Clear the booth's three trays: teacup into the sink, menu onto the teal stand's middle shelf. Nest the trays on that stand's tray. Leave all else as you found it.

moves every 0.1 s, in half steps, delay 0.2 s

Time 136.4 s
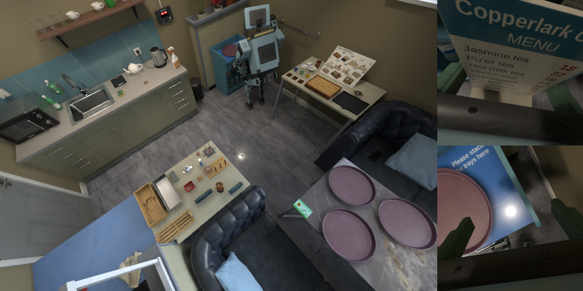C560 R582805942490596527594500533110e658775907 L562946870457557570585500552100e525874805

hold
hold
L493500508
L483502519
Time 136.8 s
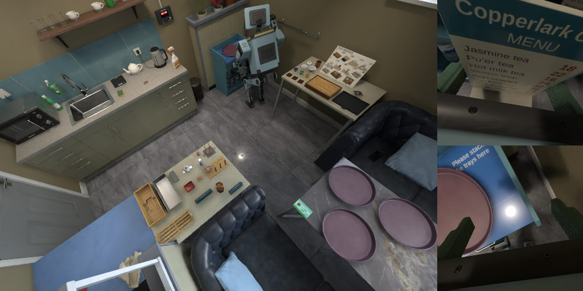C560 R582805942490596527594500533110e658775907 L562946870457557570585500552100e525874805

L466504535500498500500
L455504550
L449504560e486484529
L448506562500498500500e489482532
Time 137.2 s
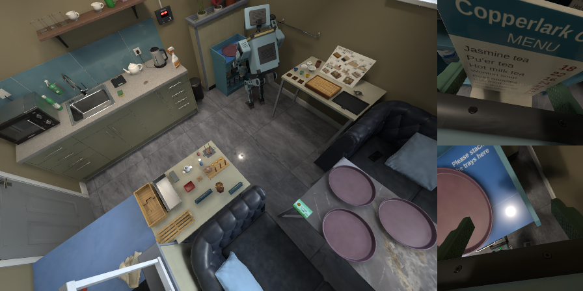C560 R582805942490596527594500533110e658775907 L556946875457557570585500553100e523873806

L454504558e494486528
L463504551e496488522
L469504546e501490522
L469504546e503490522
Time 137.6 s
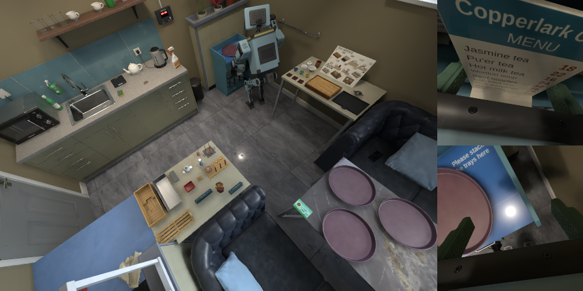C560 R582805942490596527594500533110e658775907 L547948887456557569584500554100e521870812

L468504548e507490524
L471502547e509490522
L479502535e509492518
L485502524
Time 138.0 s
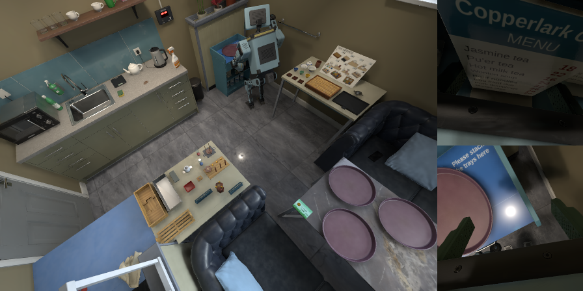C560 R582804942490596527594500533110e658775907 L539949899456557569585500553100e522868817

L492502512
L497500503
hold
hold
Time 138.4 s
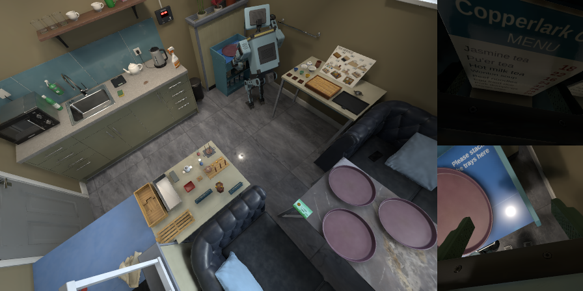C560 R582805942490596527594500533110e658775907 L536949903456557569585500553100e524867820

L500502500
L500506500
L503510499
L500512500
L500512500
L500510500
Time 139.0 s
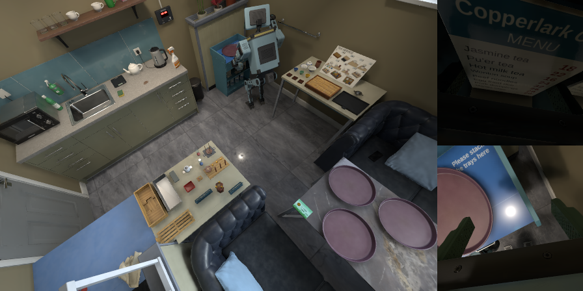C560 R582805942490596527594500533110e658775907 L536950903456557569585500553100e525867820

L500500500
hold
L500500500
hold
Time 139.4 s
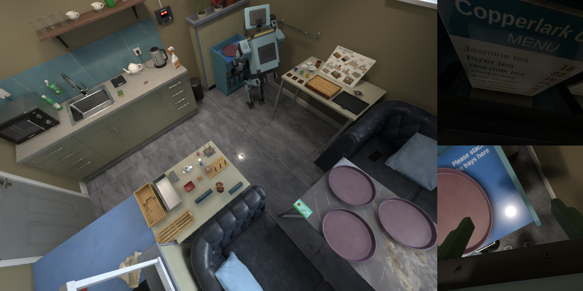C560 R582804942490596527594500533110e658775907 L536951903456557569585500553100e526867820

hold
hold
L500500500500500500510
hold
hold
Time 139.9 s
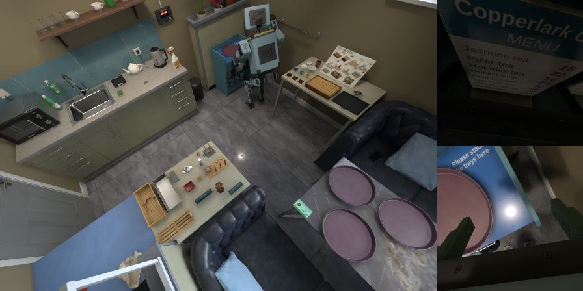C560 R582805942490596527594500533110e658775907 L536951903456557569585500553099e526867820

hold
L501500498
L504500495
L509500486
L523496464
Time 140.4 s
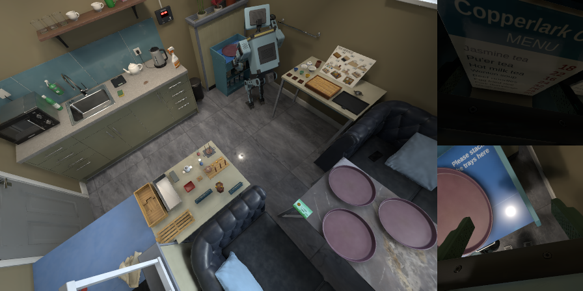C560 R582805942490596527594500533110e658775907 L536951903456557569585500553109e526867820

L537492437
L550488418e480514459
L557486412e485512459
L557484412e493514459
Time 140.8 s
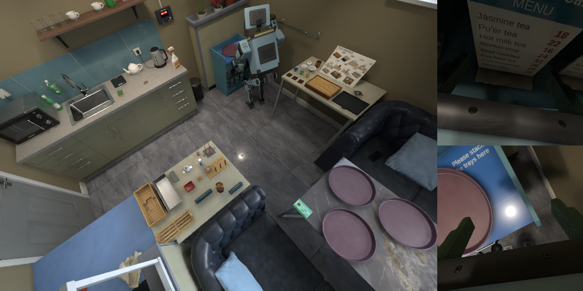C560 R582805942490596527594500533110e658775907 L543950893456557569585500553109e524869815

L553484415e497514461
L535488444
L512496477
hold
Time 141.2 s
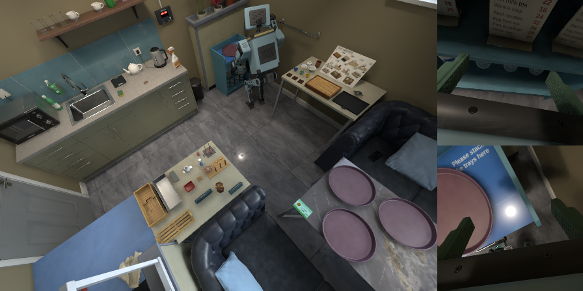C560 R582805942490596527594500533110e658775907 L554947874457557569585500553109e522872806

hold
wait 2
B499501499
B496504493
B491509483
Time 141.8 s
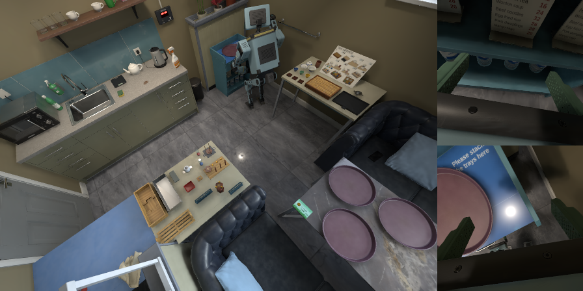C560 R582805942490596527594500533110e658775907 L555946873456557569584500553109e522873805

B486514473
B481519464
B477524456
B473529448
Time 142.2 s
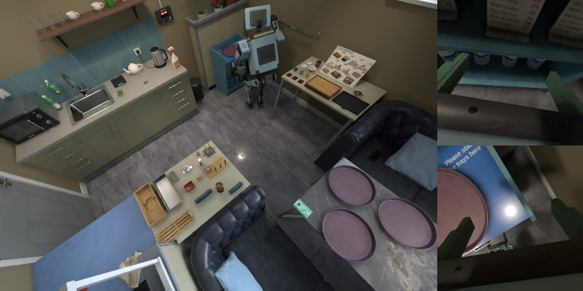C560 R589805938492596528596500527110e661775900 L558946871460557572588500548109e521873805

B470532442
B467535437
B466537433
B465538431
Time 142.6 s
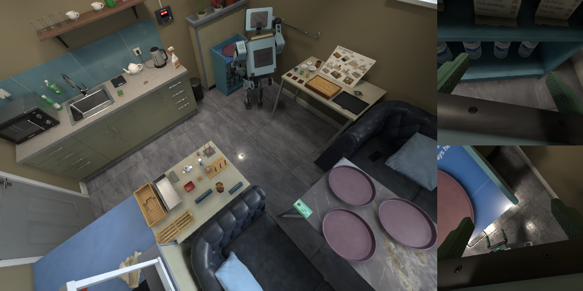C560 R607805924497596529599500512110e672775877 L565946863472557577594500534109e518873804

B464539429
B464539430
B465538431
B467536435
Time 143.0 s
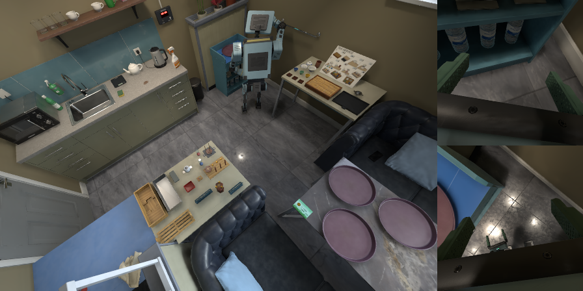C560 R624805906502596529600500493110e680775844 L572946854487557581599500516109e514873804

B469534440
B472530445
B476526452
B479522460
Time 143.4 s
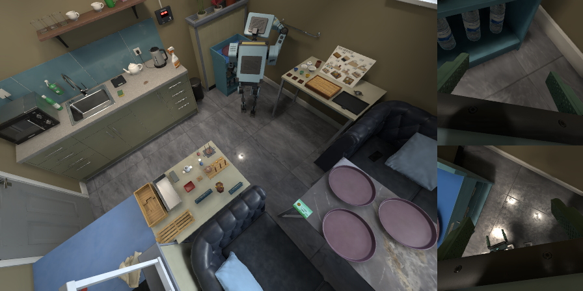C560 R638804882508596528596500474110e680775811 L577946842503557582600500496109e511873804

B483517469
B489511478
B494506488
B497501495
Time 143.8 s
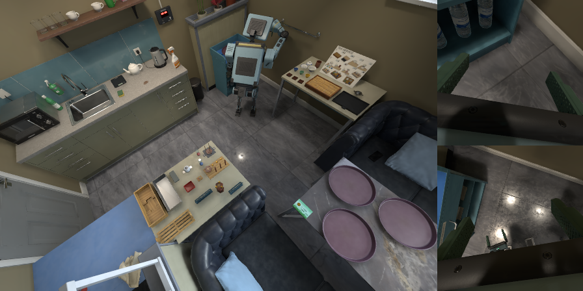C560 R644804865511596527592500461110e678775790 L578946833515557581598500482109e508873805

B495497493
B490494485
B483492475
B477489466
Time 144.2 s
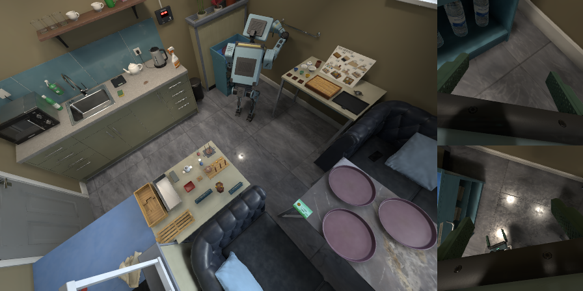C560 R647805863512596526591500459110e678775785 L580947832516557580598500480109e509873805

B472487458
B467485451
B462483445
B458480438
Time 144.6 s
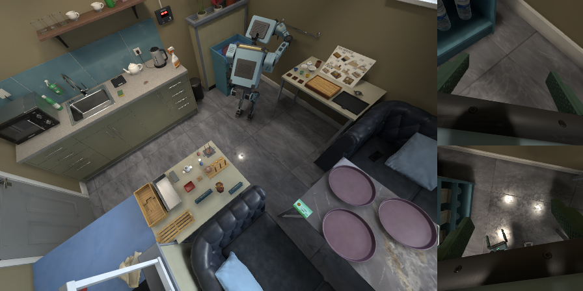C560 R663805840515596525586500449110e684775763 L593947817525557578595500469109e518873800

B454479433
B451478428
B448477424
B446477421
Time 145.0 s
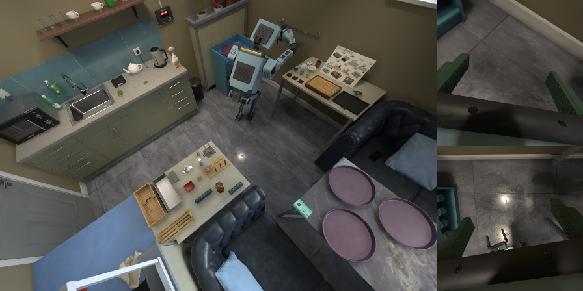C560 R684805797519596522574500433110e689775721 L611947788540557572587500452109e533873787

B445476419
B444476418
B444476418
B445476419
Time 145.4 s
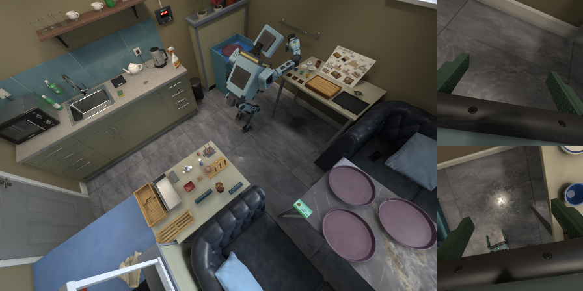C560 R696805748523596517559500419110e685775665 L623947754554557562575500434109e548873766

B446476421
L500500500 B448477424
B451478429
B454480433
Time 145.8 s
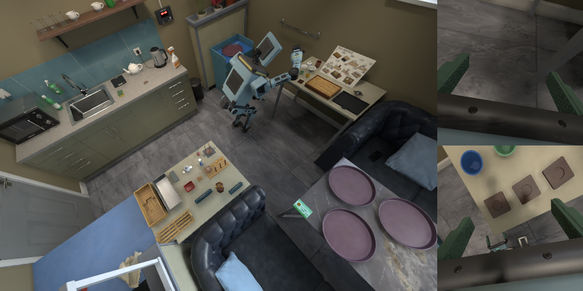C560 R697805681527596510535500406110e666775611 L628946707569557545555500416109e559873742

B459481439
B463483444
B467485451
B472487459
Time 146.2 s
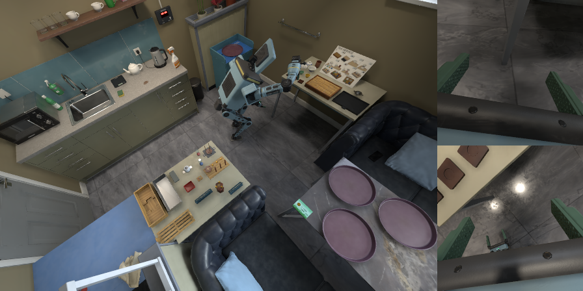C560 R686804634529596505515500401110e641775570 L624946673576557531537500407109e563873720

B478489467
B484492475
B490494484
B496497493
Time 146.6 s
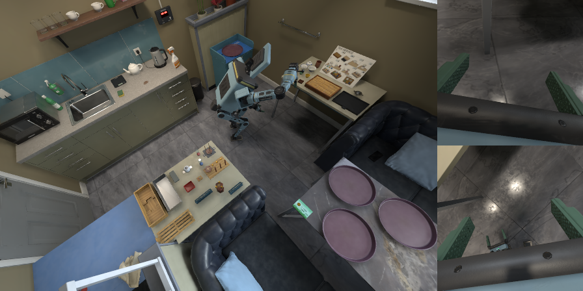C560 R676804610529596502505500400110e621775547 L618946655579557522527500404109e563873707

B502498495
B507495489
B513491478
B520486468
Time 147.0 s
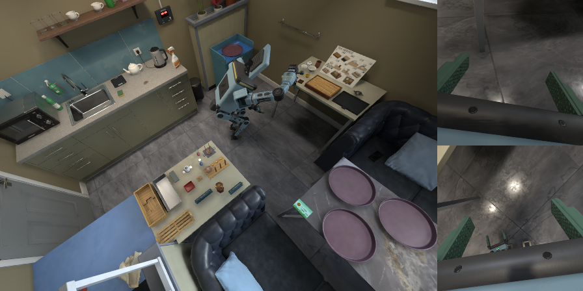C560 R673804602529596500501500400110e616775542 L617946650580557519524500403109e563873703

B525481459
B530477451
B535474444
B539471437
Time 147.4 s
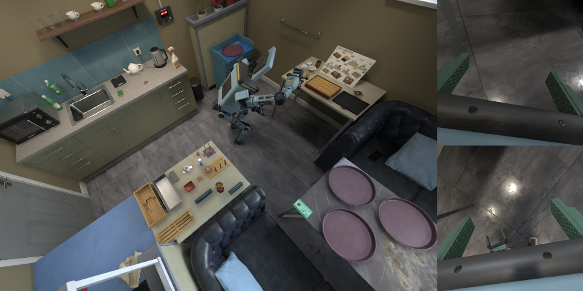C560 R680805579529596497490500400110e617775528 L630946632581557510513500401109e579873693

B542468431
B544465426
B546463422
B548462420
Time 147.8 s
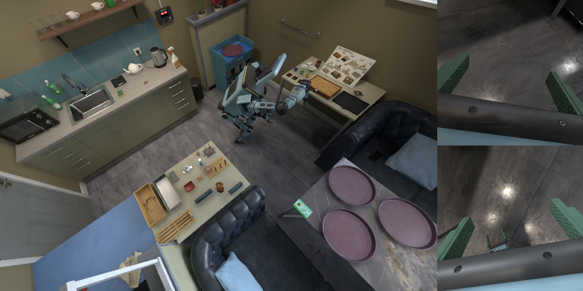C560 R687805534528596491471500404110e615775498 L647946596582557494493500400109e608873668

B548462420
B548462420
B547463421
B546464424
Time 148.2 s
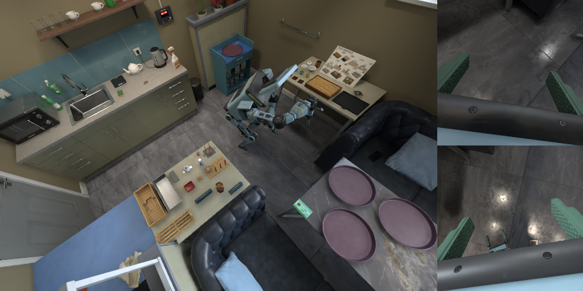C560 R682805479525596485449500414110e603775461 L659947548578557475469500405109e637873627

B544466427
B541469433
B537471438
B533475445
